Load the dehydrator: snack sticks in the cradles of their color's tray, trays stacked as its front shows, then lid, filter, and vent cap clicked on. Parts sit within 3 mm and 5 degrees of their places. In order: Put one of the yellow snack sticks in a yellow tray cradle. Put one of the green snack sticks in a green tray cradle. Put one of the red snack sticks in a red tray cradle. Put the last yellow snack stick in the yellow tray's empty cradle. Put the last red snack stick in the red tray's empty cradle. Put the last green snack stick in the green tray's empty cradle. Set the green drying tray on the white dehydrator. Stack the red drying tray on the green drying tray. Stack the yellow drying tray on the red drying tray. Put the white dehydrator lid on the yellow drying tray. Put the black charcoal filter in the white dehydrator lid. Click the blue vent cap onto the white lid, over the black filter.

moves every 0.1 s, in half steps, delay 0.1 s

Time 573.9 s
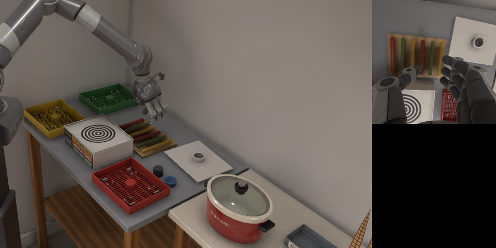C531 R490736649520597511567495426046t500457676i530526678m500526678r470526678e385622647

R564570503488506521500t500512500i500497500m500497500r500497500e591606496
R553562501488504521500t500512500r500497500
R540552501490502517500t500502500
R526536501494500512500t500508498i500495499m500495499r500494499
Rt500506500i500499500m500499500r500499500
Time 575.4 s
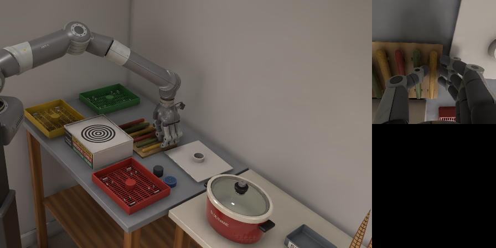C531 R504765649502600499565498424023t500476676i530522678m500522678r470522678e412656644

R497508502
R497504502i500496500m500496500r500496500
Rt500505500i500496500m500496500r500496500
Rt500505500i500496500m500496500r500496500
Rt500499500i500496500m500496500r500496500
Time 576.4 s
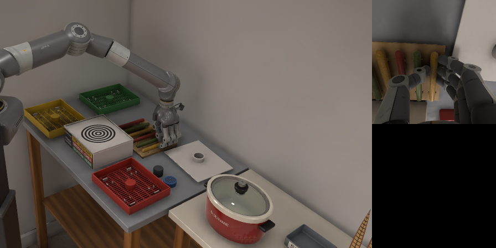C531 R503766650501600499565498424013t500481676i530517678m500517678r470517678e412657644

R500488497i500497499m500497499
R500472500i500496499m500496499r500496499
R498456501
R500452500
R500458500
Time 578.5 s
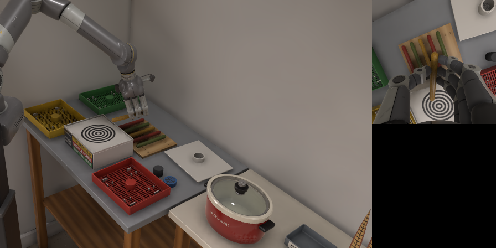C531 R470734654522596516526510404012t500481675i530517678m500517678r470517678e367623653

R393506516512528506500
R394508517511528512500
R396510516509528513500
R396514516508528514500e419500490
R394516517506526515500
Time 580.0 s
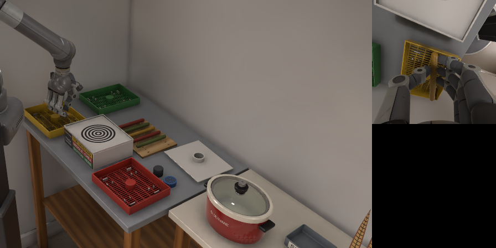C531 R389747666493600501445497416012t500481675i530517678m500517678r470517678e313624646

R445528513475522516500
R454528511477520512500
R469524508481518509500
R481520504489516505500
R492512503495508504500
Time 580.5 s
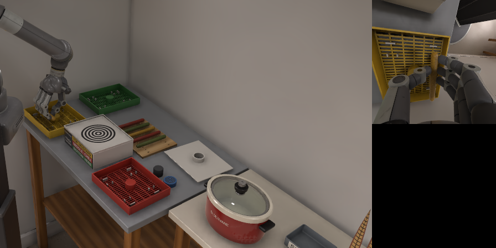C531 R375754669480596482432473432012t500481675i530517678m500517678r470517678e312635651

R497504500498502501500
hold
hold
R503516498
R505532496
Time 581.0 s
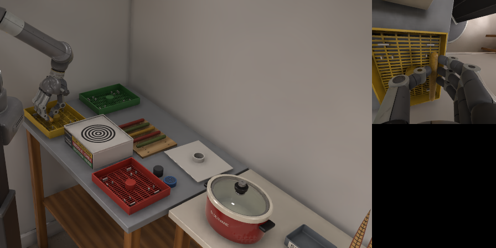C531 R374756669478596480429471436012t500481675i530517678m500517678r470517678e312637652

R503534498
R502530499
R500524500502500499500
R500518500t500504499i500497499m500497499
Rt500501500i500499500m500499500r500499500
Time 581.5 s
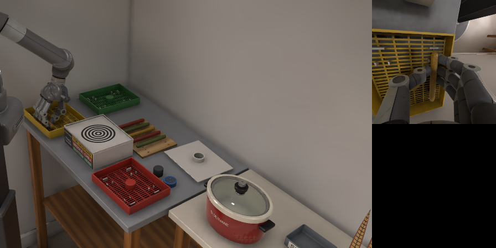C531 R375764669478596480429471436012t500481675i530517678m500517678r470517678e313642654

Rt500499500i500501500m500501500r500501500
R500496500t500498500i500502500m500502500r500503500
Rt500497500i500504500m500504500r500504500
Rt500496500i500504500m500505500r500505500
Rr500503500
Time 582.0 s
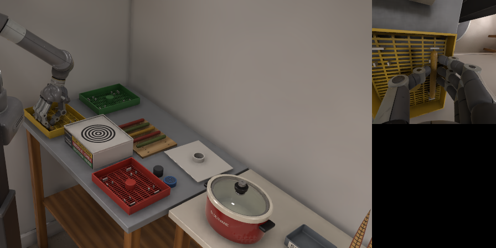C531 R375765669479596481429471435016t500479676i530518678m500518678r470519678e313643654

Rt500498500i500502500m500502500
hold
R502496499t500499500
R502478499
R502456499500498500500
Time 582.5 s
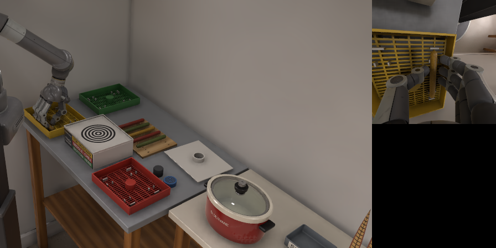C531 R375764669479596480429471435022t500476676i530522678m500522678r470522678e313643654

R509442499506490498500
R519438496515482497500
R532444489520478493500
R542454487523478488500
R549464486524478485500
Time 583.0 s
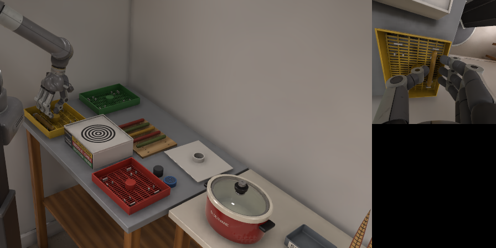C531 R380749667485598490438483423023t500476676i530522678m500522678r470522678e312629648

R551470485523478484500
R557474486521478482500
R560476484520478480500
R564480483519478479500
R569484482516476478500
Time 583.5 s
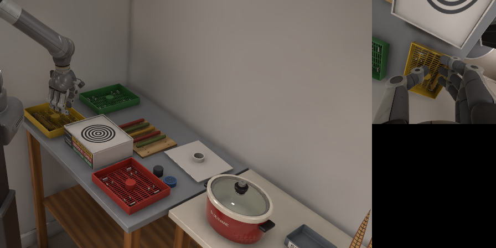C531 R396741664501599510456509411023t500476676i530522678m500522678r470522678e314618643

R576484482514474478500e532486504
R582486480509472479500
R589488480503470480500
R598492478499468481500
R602496478494468482500
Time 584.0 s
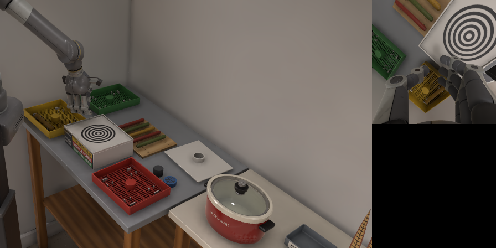C531 R419737659515597521485524404023t500476676i530522678m500522678r470522678e326614645

R604498476491468484500
R602500478489468488500
R601504479489468491500
R599510480485468493500e587528518
R598514481485468496500e589536517
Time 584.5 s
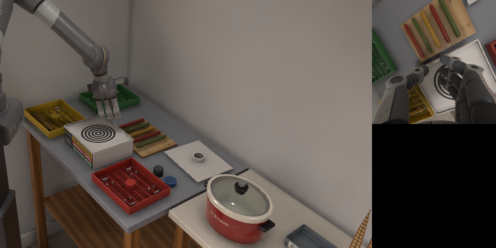C531 R448738653520596518518514403023t500476676i530522678m500522678r470522678e350616650

R593516482483470500500
R589520483482470506500
R583526485484470509500
R575532485484470512500
R567540486485472513500
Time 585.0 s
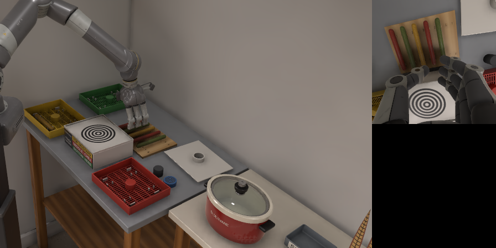C531 R473744648511599506546501411023t500476676i530522678m500522678r470522678e376627653

R556546489488472514500
R540548493493476510500
R522544496496482505500
R506526498
R500508500
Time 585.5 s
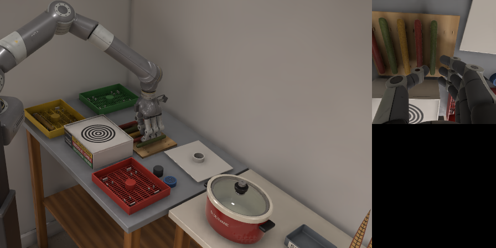C531 R484756646500600498565499424023t500476676i530522678m500522678r470522678e396640650

hold
hold
R500516500
R500532500
R500536500e503530508
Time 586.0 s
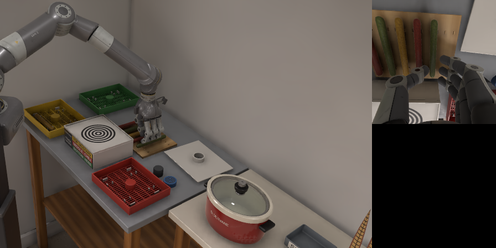C531 R484759646501600499564498423023t500476676i530522678m500522678r470522678e397641650

R500530500e502524506
R497524500
R497518500t500504500i500496500m500496500r500496500
R497512502t500505500i500495500m500495500r500495500
R498504504t500505500i500495500m500495500r500495500
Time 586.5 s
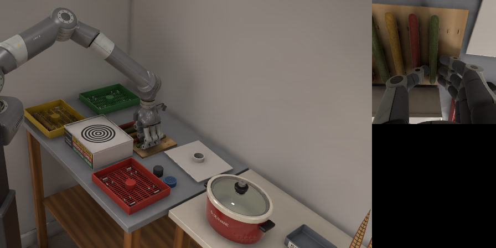C531 R484766646501600499564499423020t500477676i530520678m500520678r470520678e398647651

R500504503t500505500i500495500m500495500r500495500
Rt500499500i500495500m500495500r500495500
R500504500t500501500i500499500m500499500r500499500
Rt500504499i500499499m500499499r500499499
Rt500508497i500498498m500498498r500498498
Rt500509497i500497498r500497498
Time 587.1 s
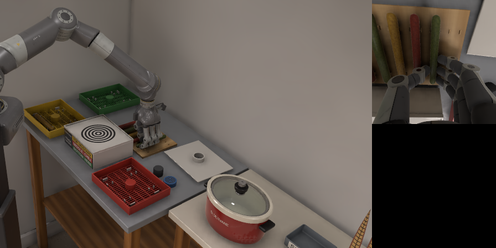C531 R484766646501600499564499424014t500479676i530517679m500516678r470516679e398647651

Ri500496499m500496499r500496499
R502502499
R502492499
R500478497
R500462500
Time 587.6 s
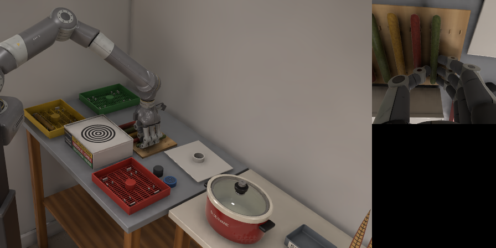C531 R484765646501600499564499423012t500481675i530516678m500516678r470516678e398646651

R500454500
R500456500
R500464500
R500478500
hold
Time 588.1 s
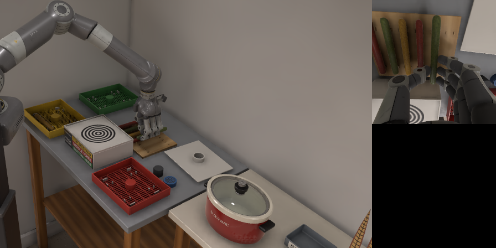C531 R484755646501600499564498423012t500481675i530516678m500516678r470516678e395639650

hold
R489494518504498492500
R473488537511498485500
R456484562518500477500e426460517
R446488576521500475500e414460518
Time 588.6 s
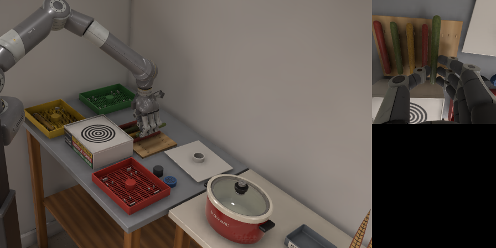C531 R481753650507600503565498424012t500481675i530517678m500516678r470516678e390635652

R442490584521500478500e418464513
R442492587520500483500e427470508
R441494589517498490500e437482506
R443496591512498496500e446492507
R443496591508498501500e451500508
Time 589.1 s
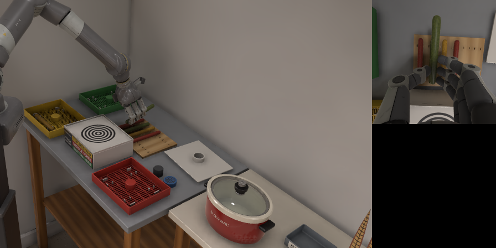C531 R466750674524595522565501424012t500481675i530517678m500516678r470516678e369627655

R444498593507498503500e454508511
R444500593501498504500e452520515
R444500593495500506500e451534518
R444504593485500506500e449556525
R445506592474500504500
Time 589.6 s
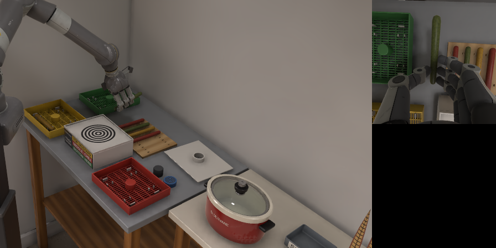C531 R450750699521595524565504425012t500481675i530517678m500516678r470516678e355631658

R454506583467502502500
R462508570466504500500
R470510554468504501500
R476514545470502500500
R480516537474502502500
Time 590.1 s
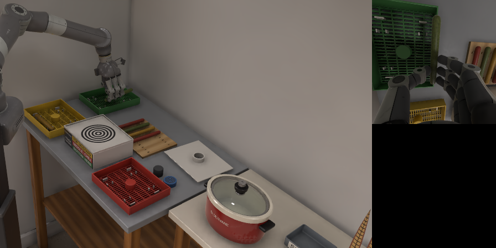C531 R437752720519598494564483425012t500481675i530516678m500516678r470516678e351653665

R486520528478502501500
R492516516488500501500
R495508506
R497500502500500500500
hold
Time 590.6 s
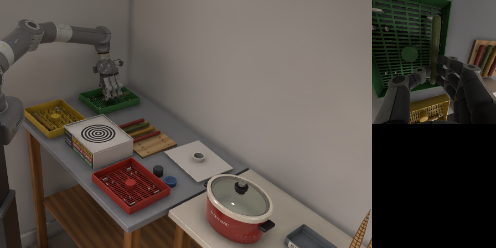C531 R434756725519596478563471428012t500481675i530516678m500516678r470516678e361666666

hold
R502502499
R503514498501500502500
R504530499
R503536500
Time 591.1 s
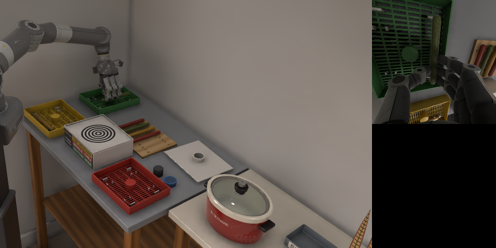C531 R434757725519596478563471428012t500481675i530516678m500516678r470516678e361667666

R500530500
R499522498
R500518500t500505499m500497499r500497499
Rt500502500i500499500m500499500r500499500
Rt500499500i500501500m500501500r500501500
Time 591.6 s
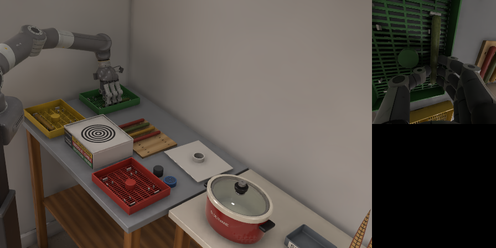C531 R434765725519596478563471428012t500481676i530516678m500516678r470516678e363672665

R500496500t500498499i500503500m500502500r500502500
Rt500497500i500504500m500504500r500504500
Rt500497500i500505500m500505500r500505500
hold
Rt500498500
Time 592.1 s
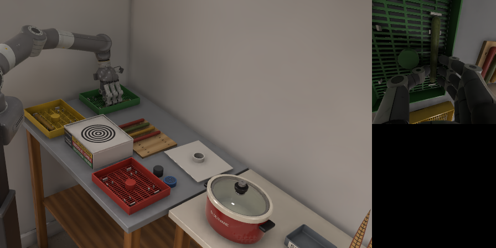C531 R434765725519596478563471428019t500478676i530520678m500520678r470520678e363672665

hold
hold
R502478499
R503458498503500500500
R507454490510500500500
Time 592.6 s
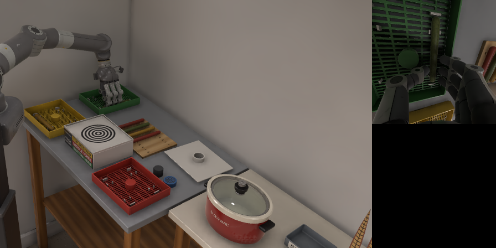C531 R435762725519596478563471428022t500476676i530522678m500522678r470522678e362668666

R513462481520500500500e451438501
R523470471527498500500e450430496
R532478462532496499500
R536484454535496497500
R541486448535498497500
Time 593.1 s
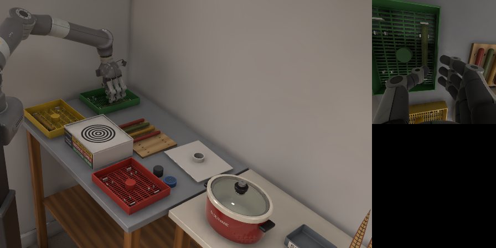C531 R440754720518598498564487424023t500476676i530522678m500522678r470522678e353653665

R550488439532498497500
R560490429531498495500e544424473
R566492425521500495500
R570492422508500494500
R569494425501500494500
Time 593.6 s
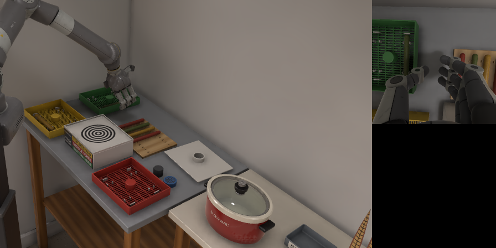C531 R455751703522594527565506425023t500476676i530522678m500522678r470522678e361632658

R569498425496502495500
R569500425490502500500
R569502425486502505500
R572506428481502511500
R571508431477502519500
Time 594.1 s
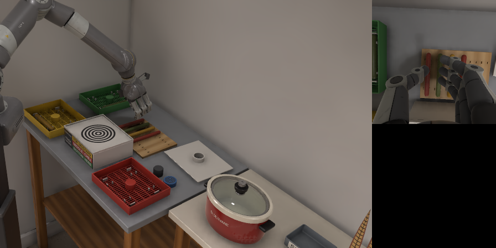C531 R474750682523595522565501424023t500476676i530522678m500522678r470522678e376631655

R564514439475500523500
R553518447478500524500
R536522461484502519500
R524522475489500513500
R510514490495500506500
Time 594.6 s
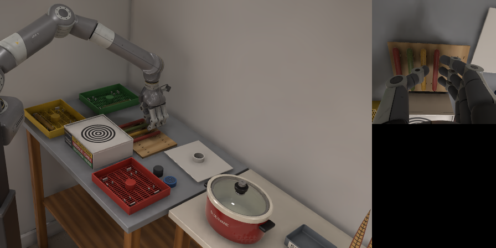C531 R489754666504600501564498423023t500476676i530522678m500522678r470522678e397645651

hold
R498500501500500500500
hold
R500502500
R500516500
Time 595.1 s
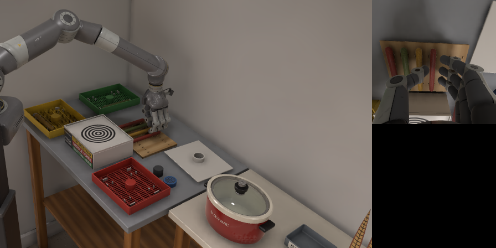C531 R491756665501600499564498424023t500476676i530522678m500522678r470522678e401648650

R498532501
R500536503500498500500e504528505
R501532502
R500524500500500500500
R499518498t500504500i500495500m500495500r500495500
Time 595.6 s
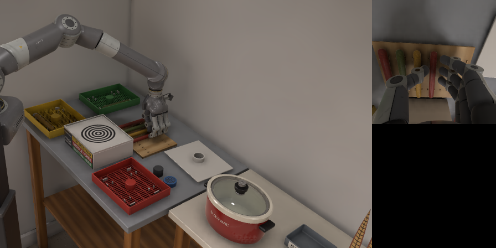C531 R491764665501600499565498424023t500476676i530522678m500522678r470522678e402653651

R498510501t500505500i500494500m500494500r500494500
R495504504
R497504502t500505500i500494499m500494499r500494499
Rt500499500i500497499m500499499r500499499
Rt500502499m500498499r500498499
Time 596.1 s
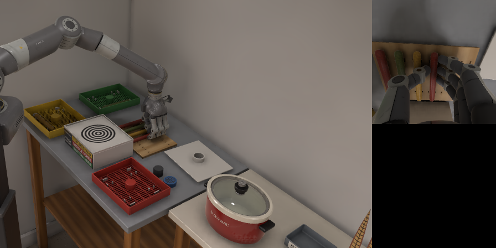C531 R490766666501600499565499424014t500480676i530517679m500517678r470517679e402654651

Rt500505498i500497499m500497499r500497499
Rt500508497i500497499m500496499r500496499
hold
hold
R500502500i500496499
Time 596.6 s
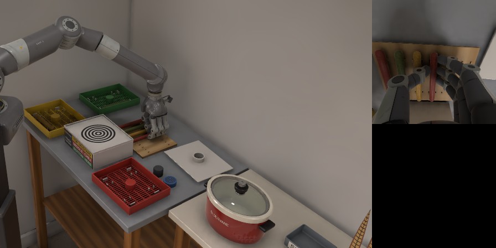C531 R490766666501600499565499424013t500480675i530516678m500516678r470516678e402654651

R502492499
R502478499
R500462500
R497454500
R497456500
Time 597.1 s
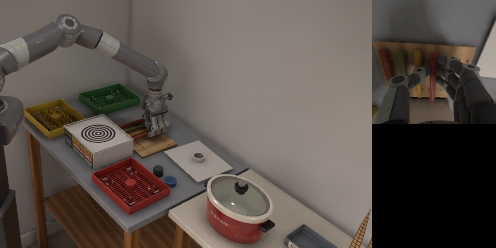C531 R490761666501600499565498424012t500480675i530516678m500516678r470516678e401651651

R500462500
R502478499
hold
hold
hold
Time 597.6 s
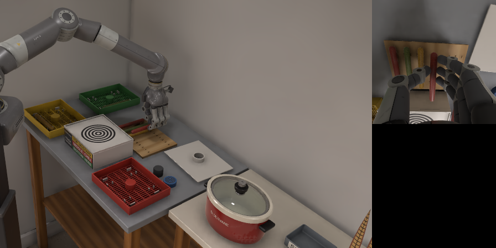C531 R490754665501600499565498424012t500480675i530516678m500516678r470516678e400646650

R498472494502506499500
R495444486504514495500
R492432469507522490500
R488434452512528486500e450436502
R487446441514530485500
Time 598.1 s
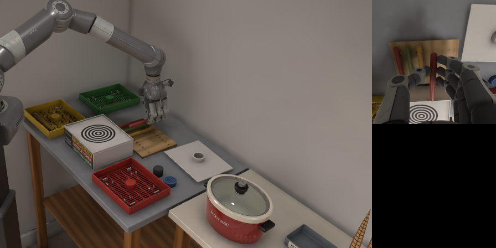C531 R489742661507600503555499416012t500480675i530516678m500516678r470516678e395638650

R487460431513528483500
R484472423514530485500
R482478417512532486500
R483484411512532489500
R482490407510532493500
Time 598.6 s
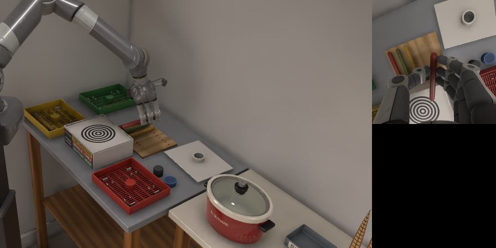C531 R485733640524596512528505404012t500480675i530516678m500516678r470516678e383622648

R482498400506534495500e498480487
R481502395506536498500e506488488
R479506396504536502500e518494487
R481512395504536505500e527498486
R482516397502536506500e533506488
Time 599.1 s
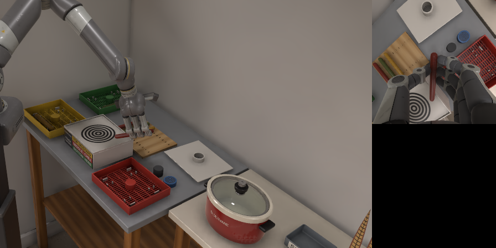C531 R480733612529595510495512401012t500480675i530516678m500516678r470516678e384615643

R483518399500534510500e540514491
R483520409498532514500
R486522416493532517500
R489522424490530520500
R490524431489528523500
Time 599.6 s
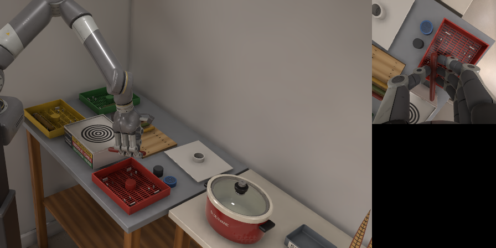C531 R476739586520598499463507408012t500480675i530516678m500516678r470516678e395619640

R491524437489526523500
R493524439488524524500
R493526443488524524500
R494530447488526524500
R495534452488526524500
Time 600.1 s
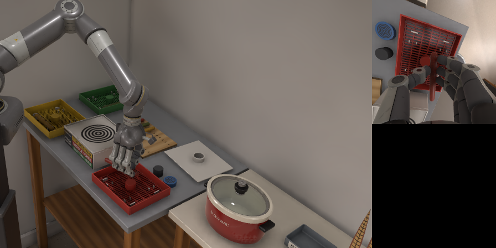C531 R473746568496599487441487420012t500480675i530516678m500516678r470516678e409633638

R494538457488524521500
R496538471491520514500
R498532484493516507500
R498518494495510504500
R499506498
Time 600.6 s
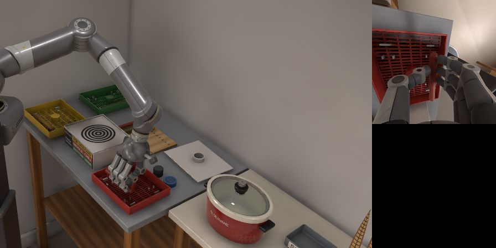C531 R472755560478596480430470435012t500480675i530516678m500516678r470516678e420649635

hold
hold
R501516502500500497500
R501532502
R500534500
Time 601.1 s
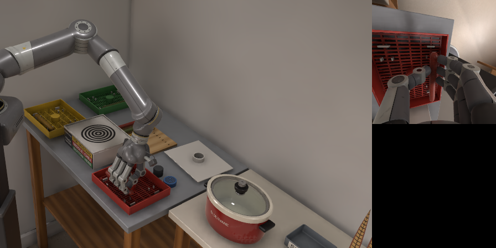C531 R472758560479596480429471436012t500480675i530516678m500516678r470516678e421651635

R500528500502498499500
R497524500
R498518501t500505499i500497499m500498499r500497499
R500508500t500502500i500499500m500499500r500499500
Rt500499500i500501500m500501500r500501500
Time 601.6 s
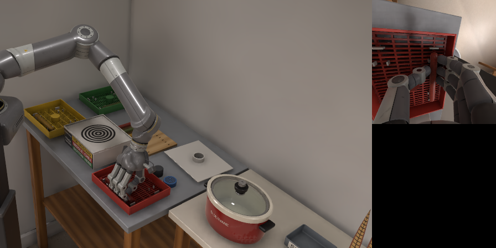C531 R472765560479596480430471435013t500480675i530516678m500516678r470516678e422655635

R500496500t500498500i500502500m500502500r500502500
Rt500497500i500504500m500504500r500504500
Ri500506500m500505500r500505500
hold
Ri500503500
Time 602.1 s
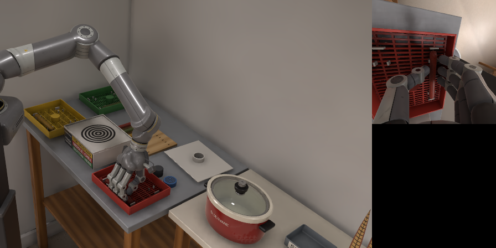C531 R472765560479596481430472435020t500477676i530520678m500520678r470520678e422655635

Rt500499500
R500496500e496506505
R500478500e495494504
R500458503
R500450510502490496500
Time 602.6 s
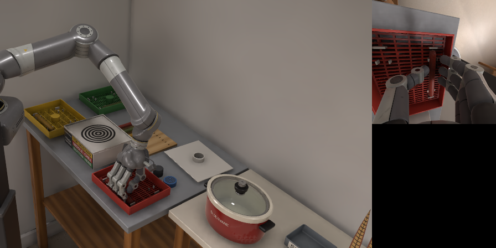C531 R472761560480596481430472435022t500476676i530522678m500522678r470522678e421655635

R500452520507480493500
R502458533511476485500
R503466545513476481500
R502472553512476479500
R502476558511476477500
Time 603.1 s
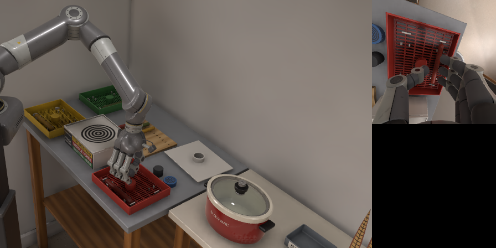C531 R472750568495599487441486420023t500476676i530522678m500522678r470522678e413639638

R505478561512476476500
R504480564511474477500
R505482568511474477500
R505484575509474479500e453462507
R507484581509472481500e453470510
